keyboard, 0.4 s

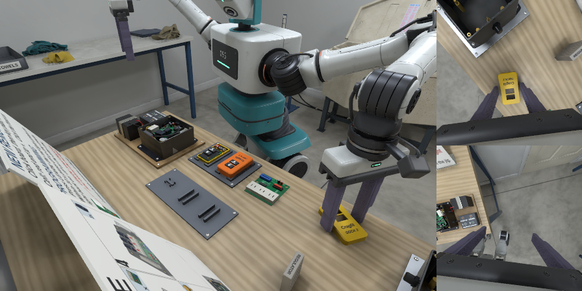R -320 216 928, 0 100 0, -40 0 92, 128. L 233 404 343, 0 100 0, -96 0 -27, 60. Base. Camera 1319, -1 55 83, 100 2 0

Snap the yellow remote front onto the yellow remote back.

L> a2 r6 w1 q1 x13
